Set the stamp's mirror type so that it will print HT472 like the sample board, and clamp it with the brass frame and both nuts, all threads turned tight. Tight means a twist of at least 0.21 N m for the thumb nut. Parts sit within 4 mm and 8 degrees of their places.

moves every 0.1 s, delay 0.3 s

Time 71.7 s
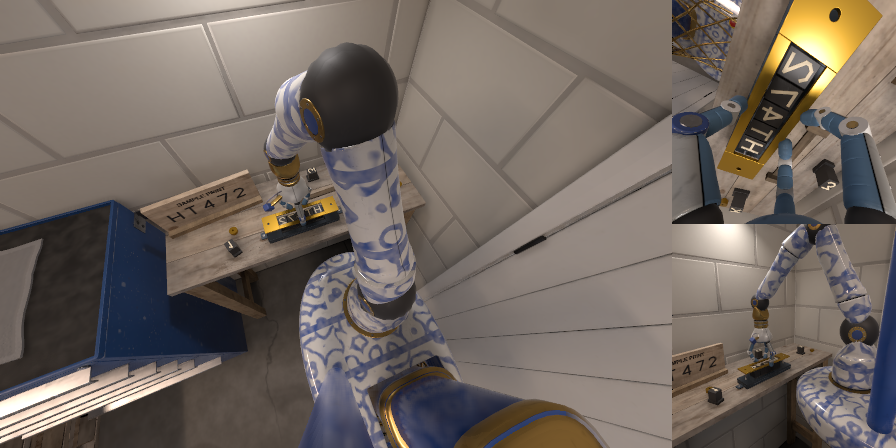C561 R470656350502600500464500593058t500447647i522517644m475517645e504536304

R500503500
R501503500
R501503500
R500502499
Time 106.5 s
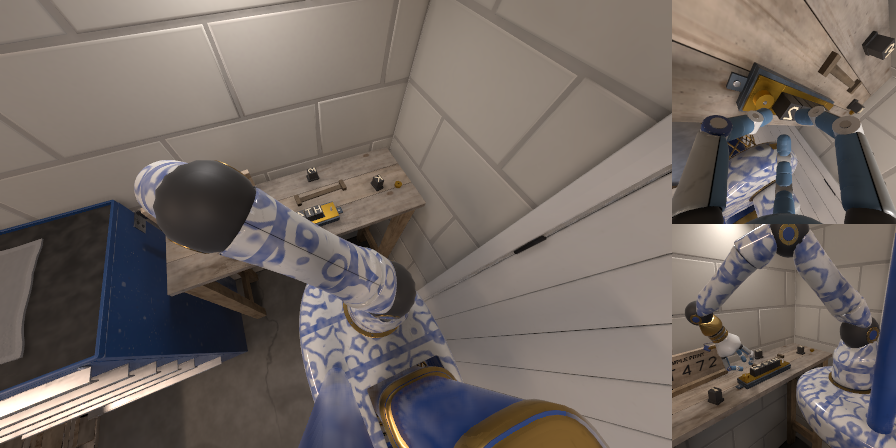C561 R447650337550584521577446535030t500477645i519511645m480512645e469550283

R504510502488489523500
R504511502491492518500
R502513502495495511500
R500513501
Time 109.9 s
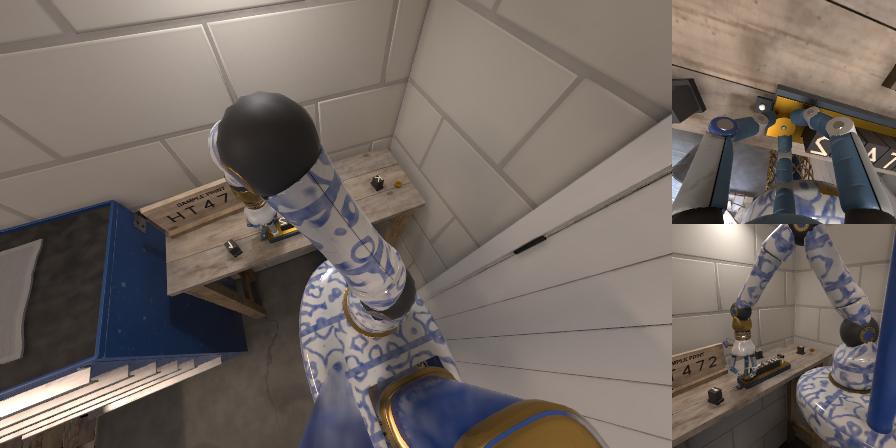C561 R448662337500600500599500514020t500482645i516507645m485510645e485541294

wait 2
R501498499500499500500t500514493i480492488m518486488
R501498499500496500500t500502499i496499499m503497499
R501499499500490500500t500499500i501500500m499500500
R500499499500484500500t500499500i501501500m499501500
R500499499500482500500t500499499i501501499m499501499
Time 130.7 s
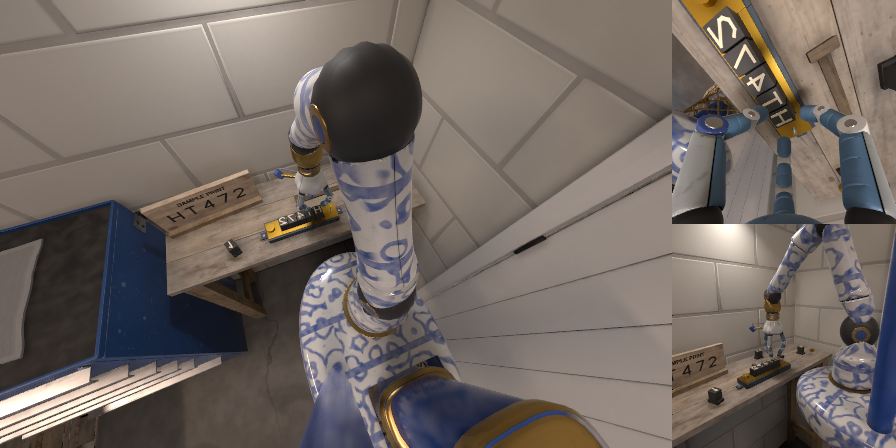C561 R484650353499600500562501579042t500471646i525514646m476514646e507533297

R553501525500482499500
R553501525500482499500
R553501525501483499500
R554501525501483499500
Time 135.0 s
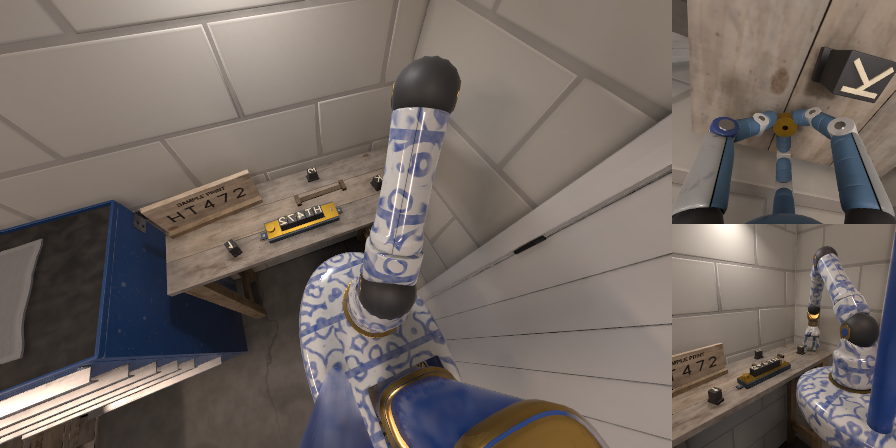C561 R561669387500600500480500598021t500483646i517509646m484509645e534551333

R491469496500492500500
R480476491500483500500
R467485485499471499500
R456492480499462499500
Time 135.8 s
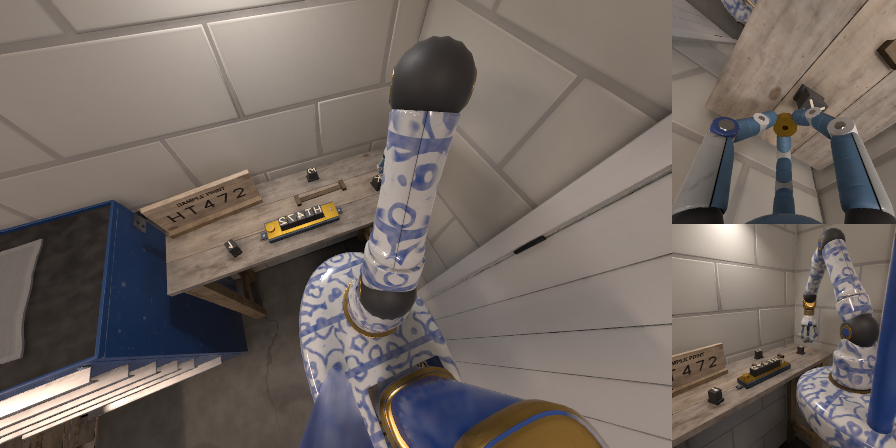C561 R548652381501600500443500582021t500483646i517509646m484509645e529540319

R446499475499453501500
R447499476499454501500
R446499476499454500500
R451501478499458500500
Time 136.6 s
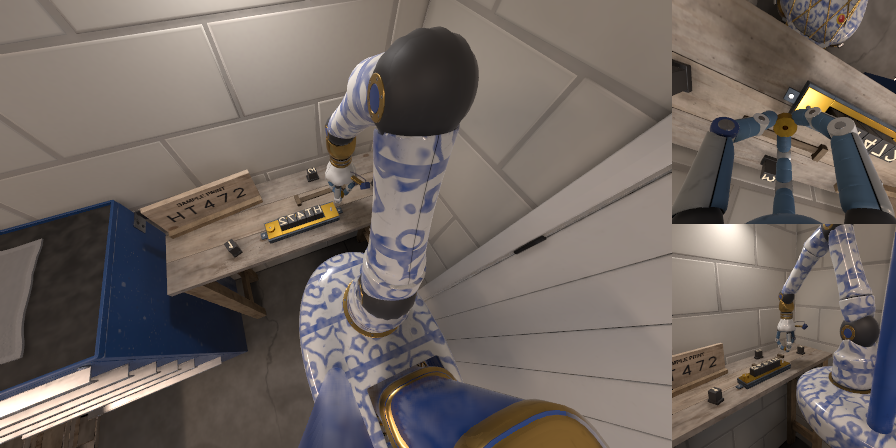C561 R503651361501600501407501462021t500483646i517509646m484509645e520533304

Rt500516492i477487485m522490487
hold
hold
hold
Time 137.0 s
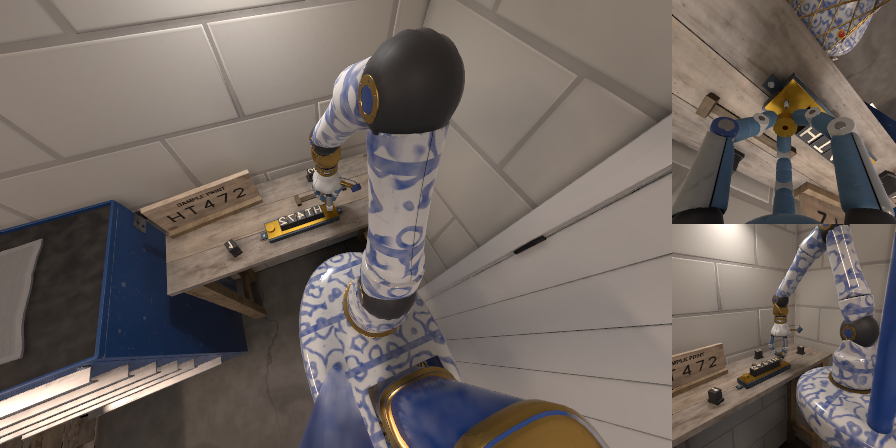C561 R495655358500600500418500442021t500483646i517509646m484509645e519534306

hold
R501500499
R503500498
R505501498499500500500
R505502498
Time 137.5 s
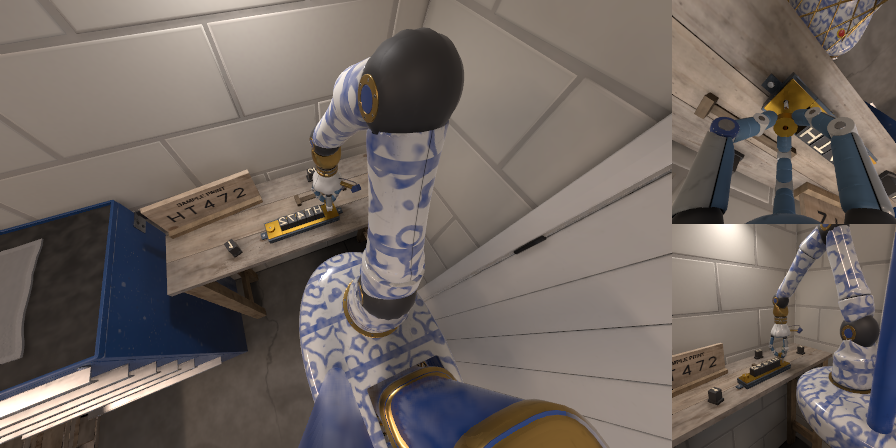C561 R495655358500600500418500443021t500483646i517509646m485509645e519534306

R504503497499500500500
R504504497499500500500
R502504499
R501504500
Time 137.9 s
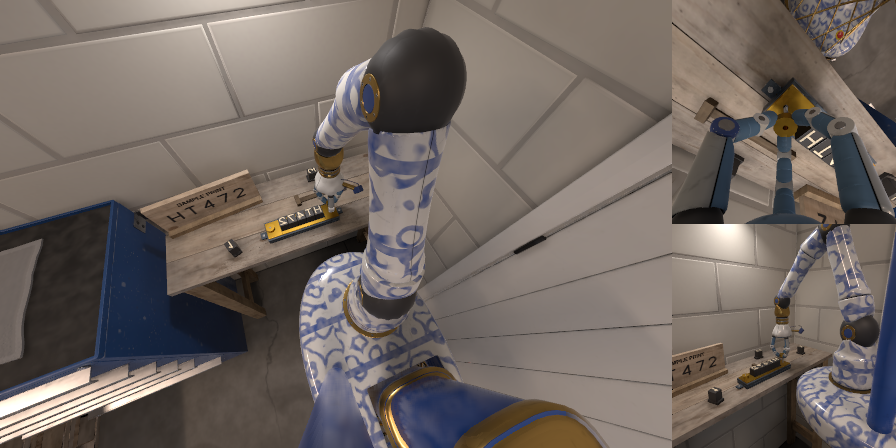C561 R497656357500600499418499443021t500483646i517509646m485509645e519534306

R500504500
R500505500
R500505501
R500505500
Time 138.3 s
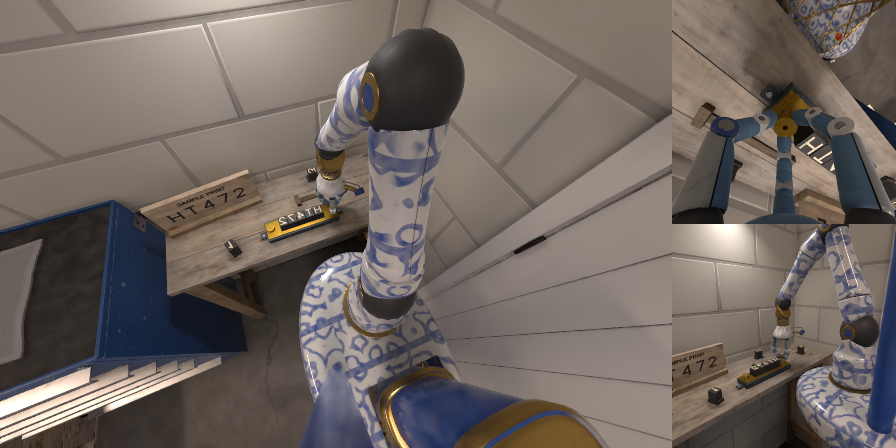C561 R498658356500600498418499443021t500483646i517509646m485509645e519534307

R500499500
R500499500
hold
hold
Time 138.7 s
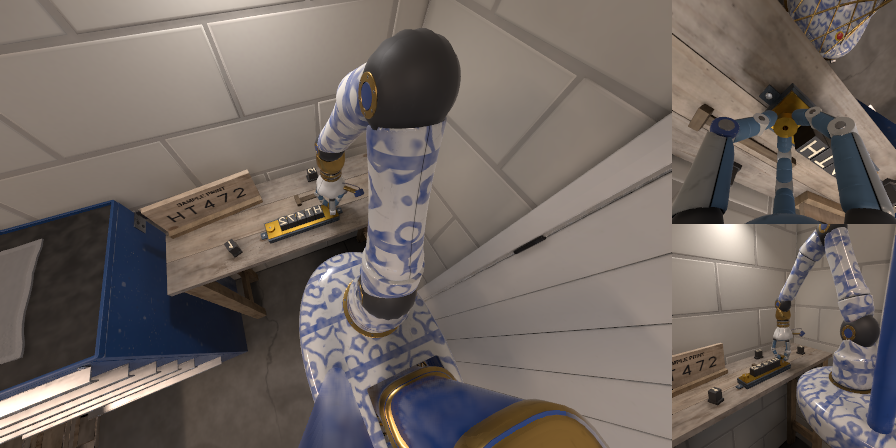C561 R498659356499600499418499443020t500483646i517509646m485509645e519535308

hold
Rm520490488
R500500500500502500500
R500500500500508500500
R500500500500515500500
R500500500500518500500
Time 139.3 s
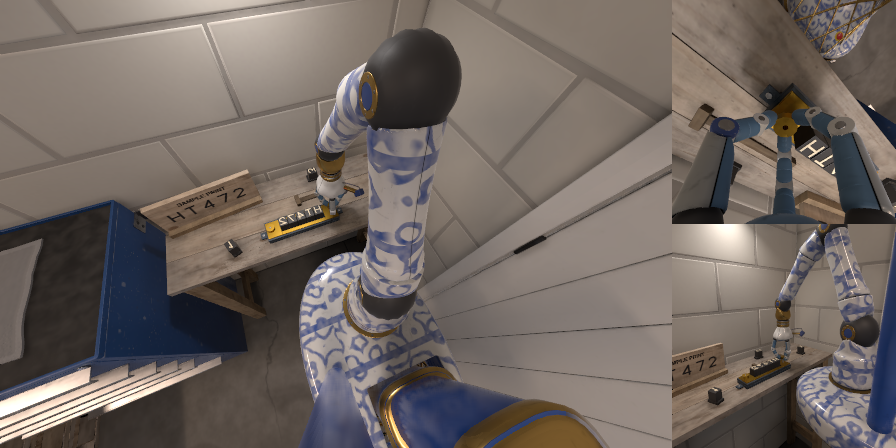C561 R498659356500600499418499443020t500483646i517509646m485509645e519535308

R500500500500519500500
R500500500500519500500
R500500500500519500500
R500500500500519500500
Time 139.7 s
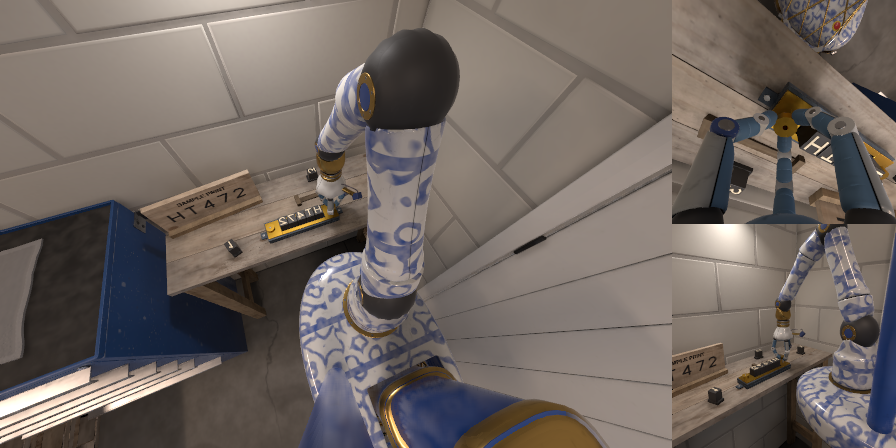C561 R498659356499600499409499458020t500483646i517509646m485509645e518535308

R500499500500517500500
R500499500500510500500
hold
hold
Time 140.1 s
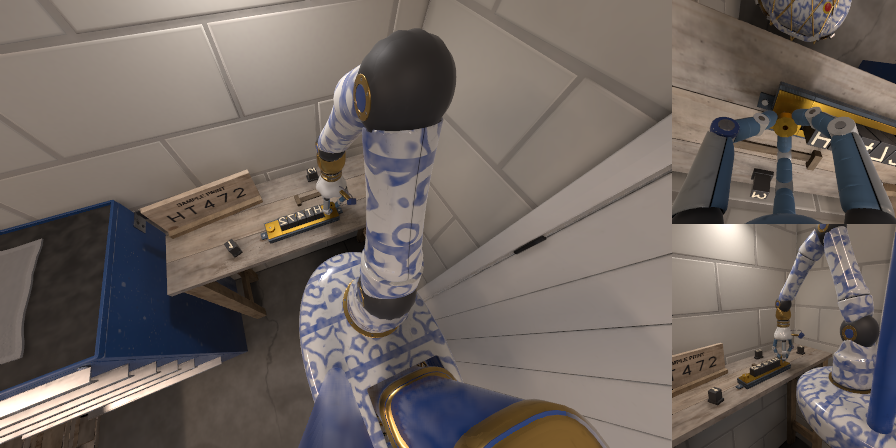C561 R498659356499600499402499482021t500483646i517509646m485509645e517535307

R500500500500500500500
R500499500
R501497499
hold
R501499499
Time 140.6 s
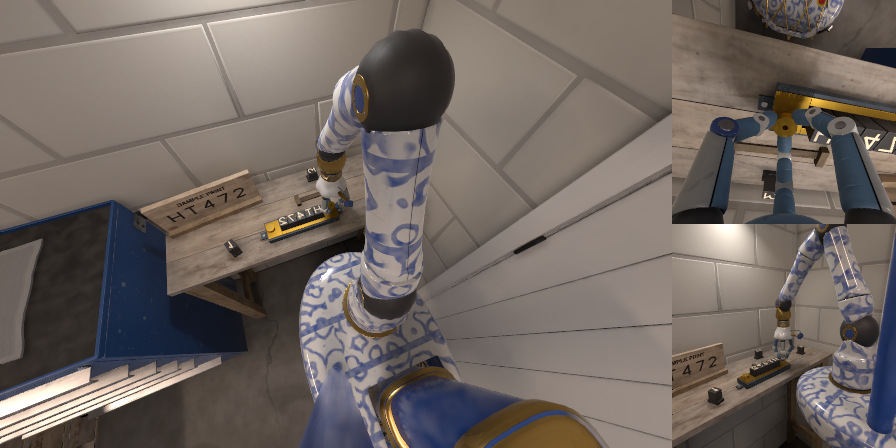C561 R498659356499600499400499495021t500483646i517509646m485509645e517535307

R500501500t501516492i476488485m520490489
R500502500
R500503500
R500503500
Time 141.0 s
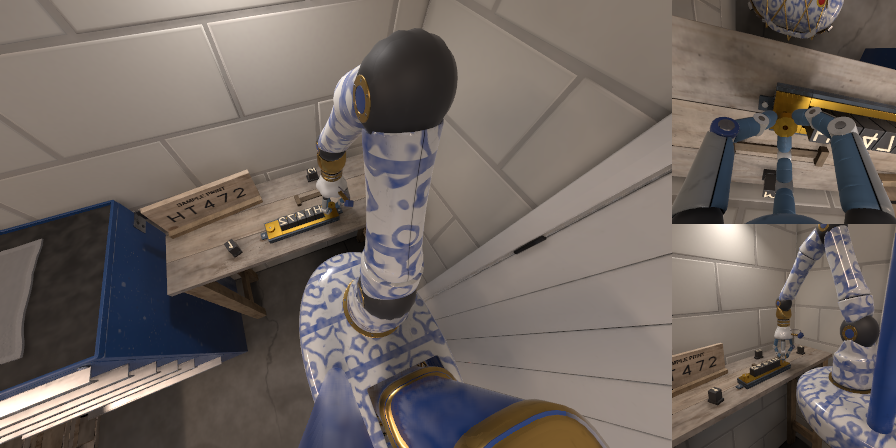C561 R498658356499600499400499495021t500483646i517509646m485509645e517534306

R500504500
R500505500
R500499500
R500499500
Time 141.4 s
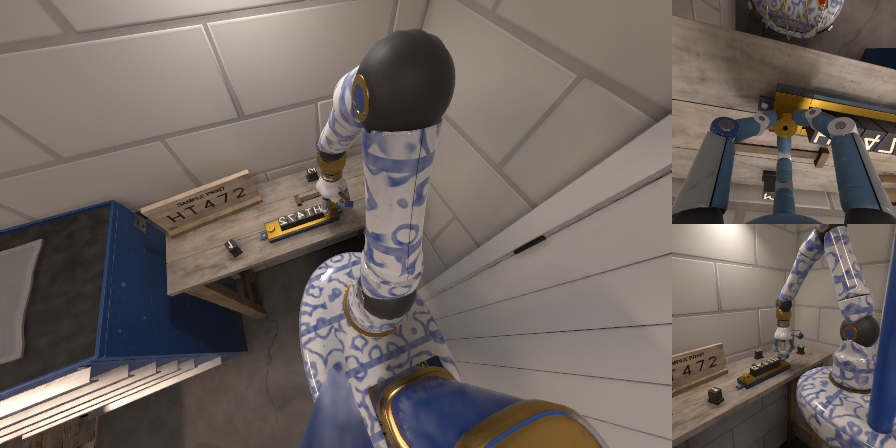C561 R498659356499600499400499494021t500483646i517510646m484509645e517535307

hold
hold
hold
hold
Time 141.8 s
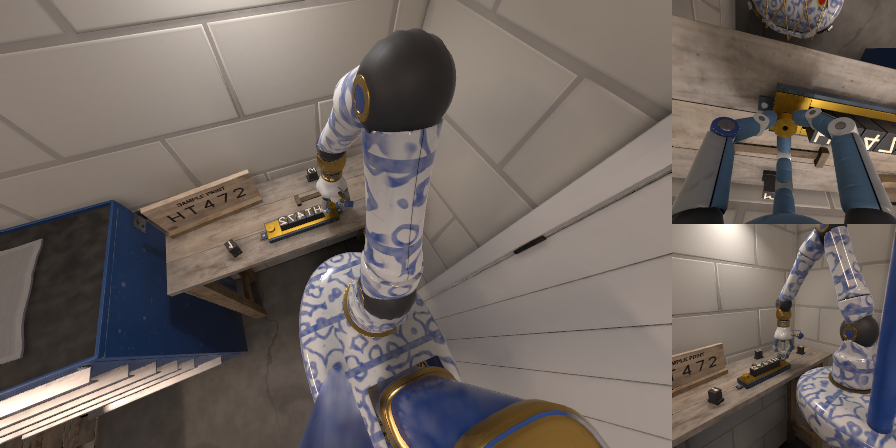C561 R498659356499600499400499494021t500483646i516510646m484509646e517535307

hold
R501499499
R501498499
R501498500
R501500500
R501501500t501515492i477486485m522490488
R501502500
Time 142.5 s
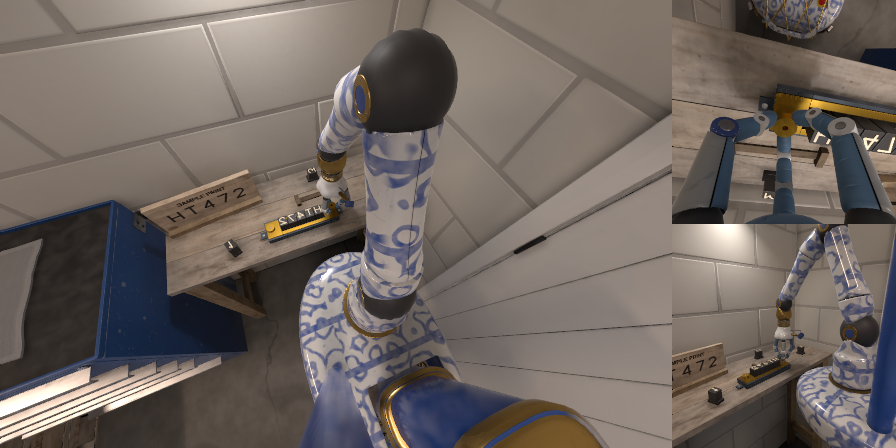C561 R498659356499600499400499495021t500483646i516510646m484509646e517534306

R500503500
R500503500
R500504500
R500500500
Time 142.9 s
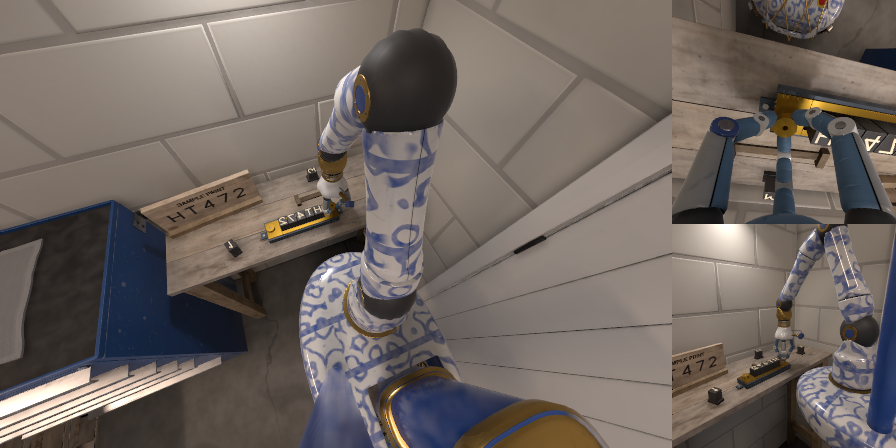C561 R498659356499600499400499495021t500483646i517509646m484509646e517534307

hold
hold
hold
hold
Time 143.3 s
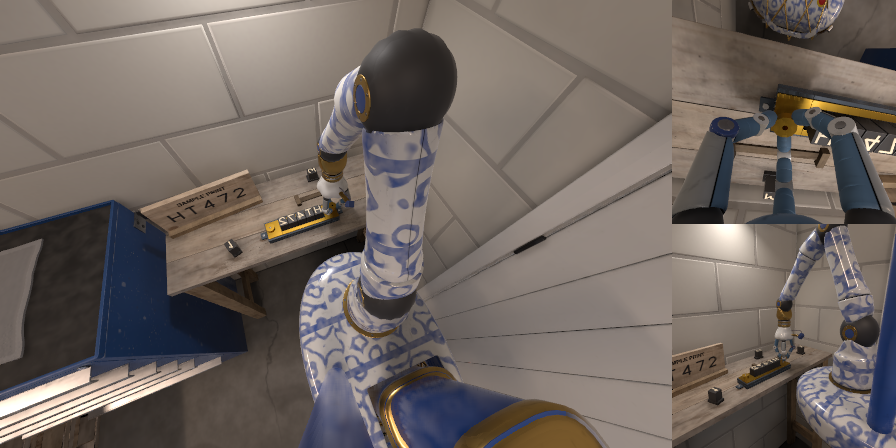C561 R498659356499600499400499495021t500483646i517509646m485509646e517534307

hold
R500500499
R499498499
hold
R499498500
R499500500
R499501499
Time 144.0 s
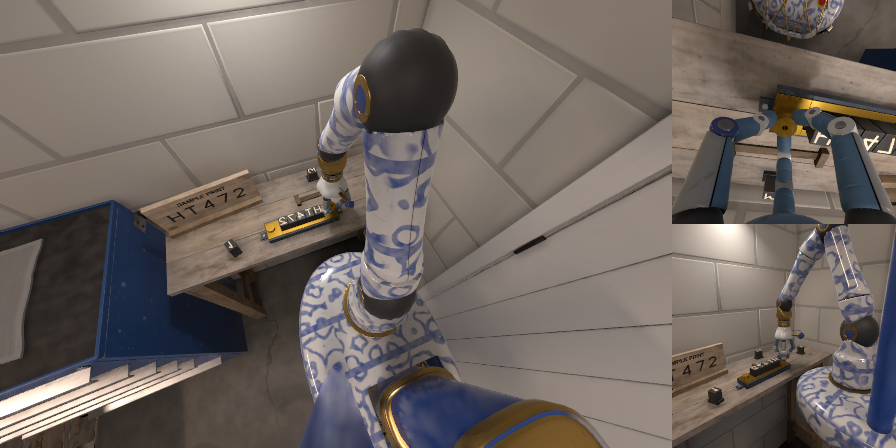C561 R498659355499600499400499494021t500483646i517509646m485509646e517534306

R500502499
R500503500
R500503500
R500504500
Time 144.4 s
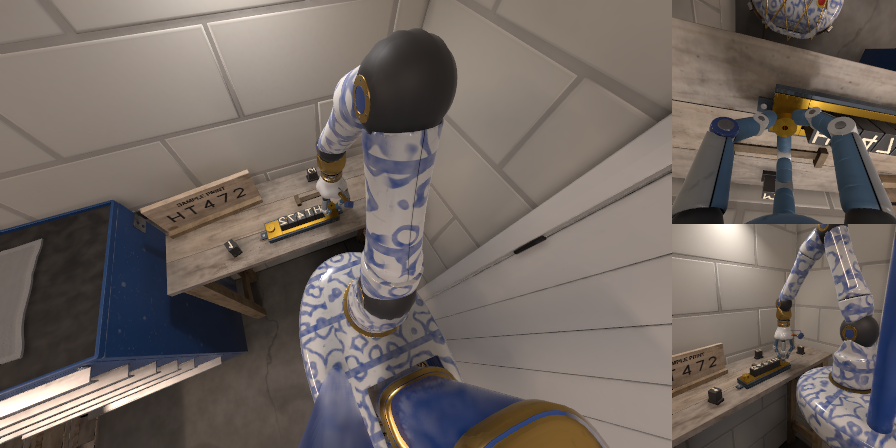C561 R498659355499600499400499494021t500483646i517509646m485509646e517534306

R500500500
hold
hold
hold
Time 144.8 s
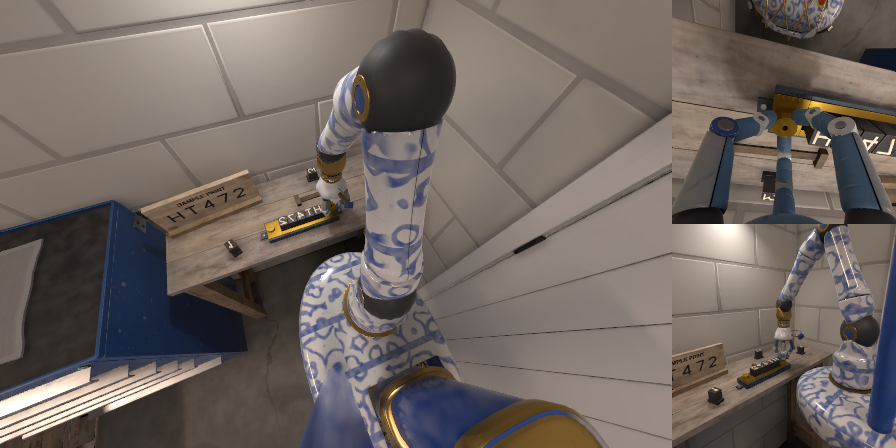C561 R498659355499600499400499494020t500483645i517509646m485509645e517534307

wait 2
R500499501
R501498502
R501498502
R501499502
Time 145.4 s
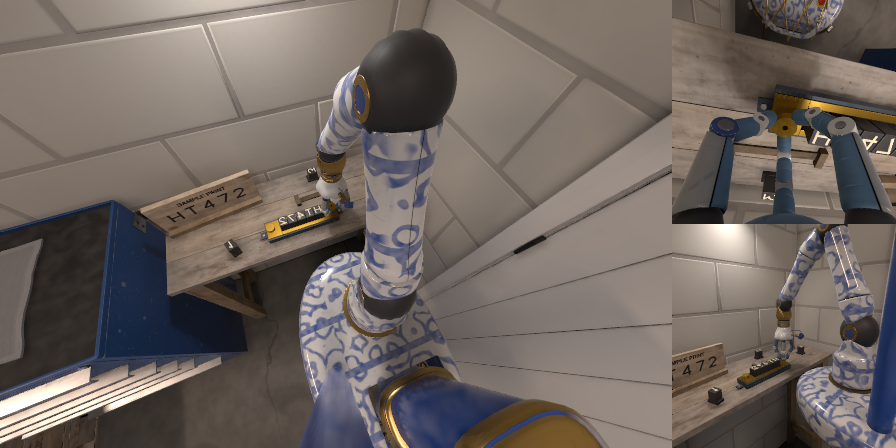C561 R498659355499600499400499494021t500483645i517509646m485509646e517534306

R501500502t501516492i476488485m521490488
R501501501
R500502501
R500503500
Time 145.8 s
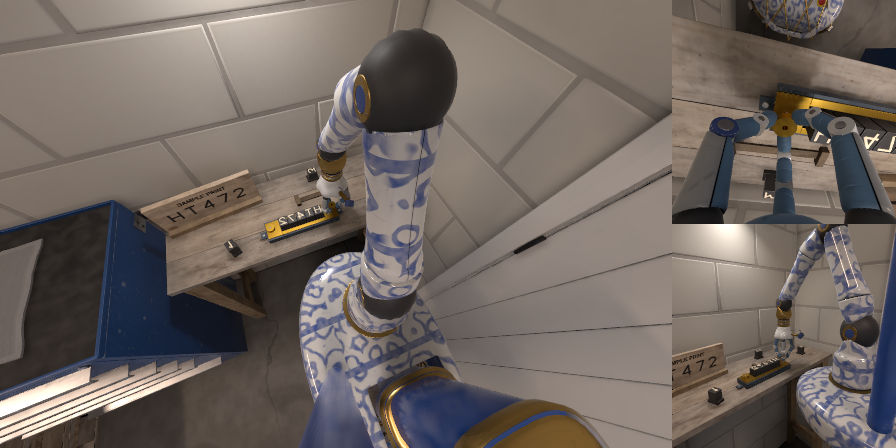C561 R498659356499600499400499495021t500483645i517509646m485509646e517534306

R500503500
R500504500t501515492
R500500500
hold
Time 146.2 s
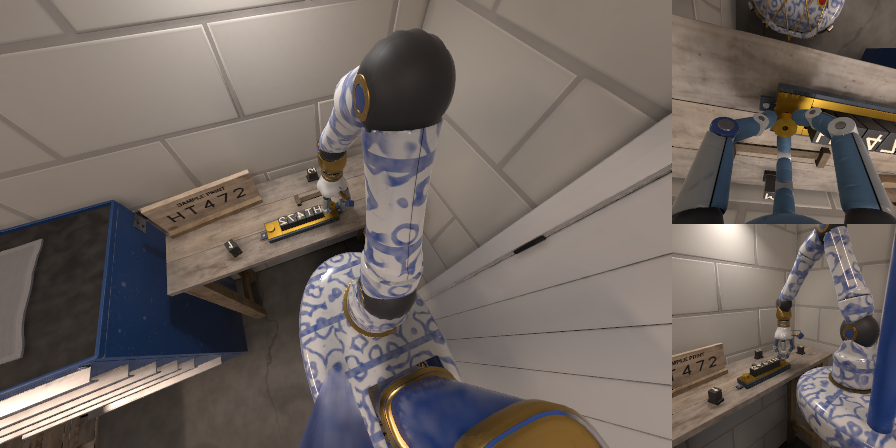C561 R498659356499600499400499494020t500483645i517509645m485509646e517535307

hold
R500500500
hold
hold
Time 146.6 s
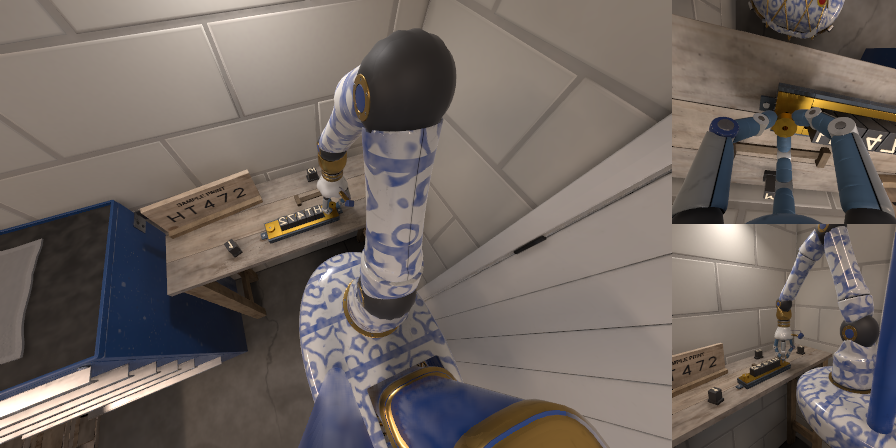C561 R498659356499600499400499495021t500483645i516509645m484509646e517535307

R499500500
R498499499
R498498499
R498498498
R498499499
R499501499
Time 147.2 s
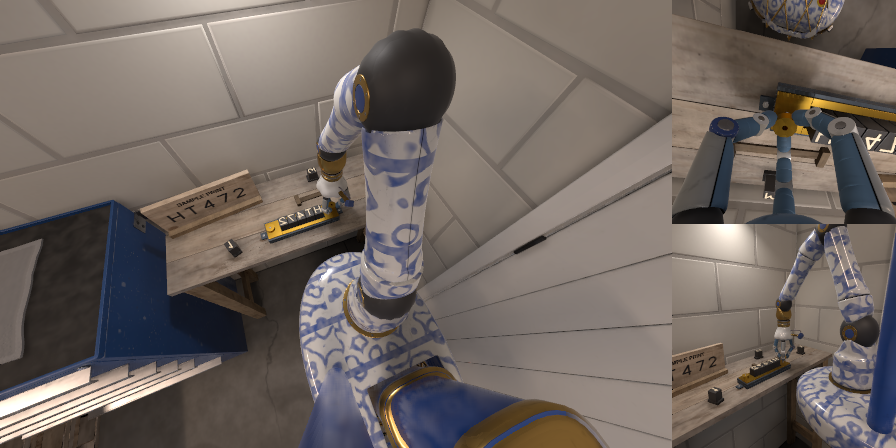C561 R498659356499600499400499495021t500483645i516509645m484509646e517535307

R500503500
R500503500
R500503500
R500504500
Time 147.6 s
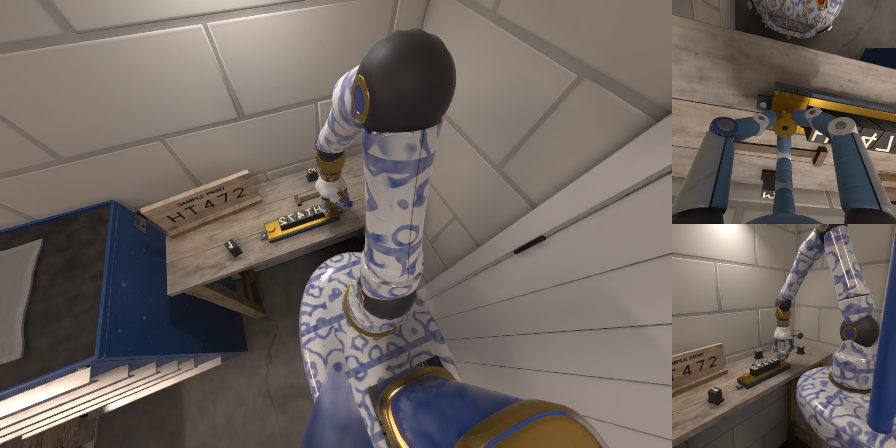C561 R497659356499600499400499494021t500483645i516509645m484509646e517534306

R500500500
hold
hold
Rt501515493i477487485m521491487
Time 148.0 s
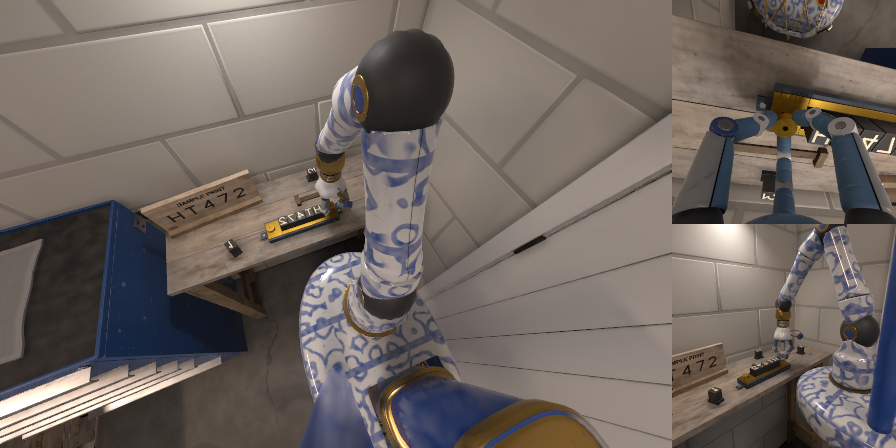C561 R497659356499600499400499494020t500483645i516510645m485509645e517535307

hold
hold
hold
R500499501
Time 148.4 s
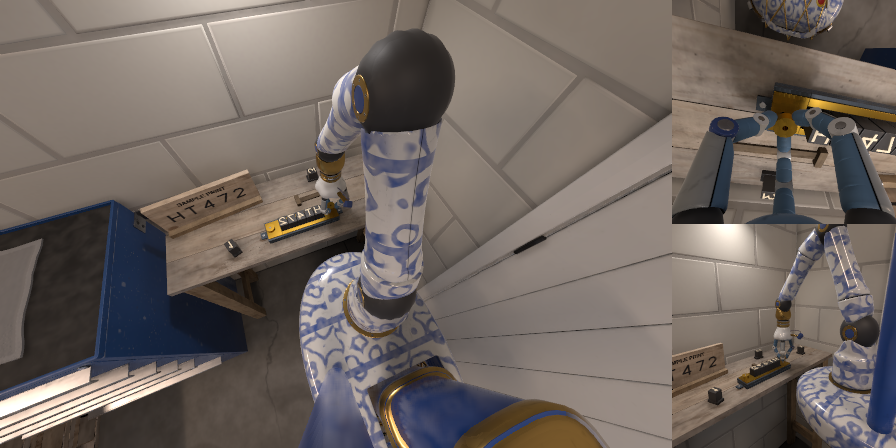C561 R497659356499600499400499494020t500483645i516510645m484509646e517535307

R501498501
R501498501
hold
R500500501
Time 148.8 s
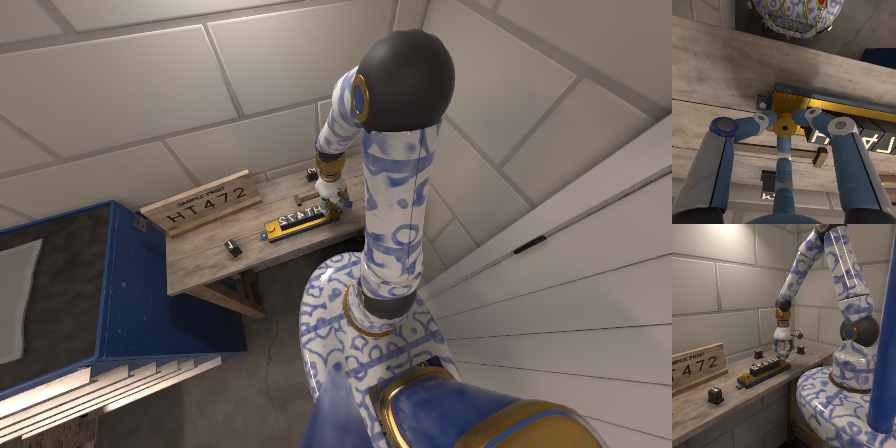C561 R497659356499600499400499494021t500482646i517509645m485509645e517535307

R500502501
R500503500
R500503500
R500503500
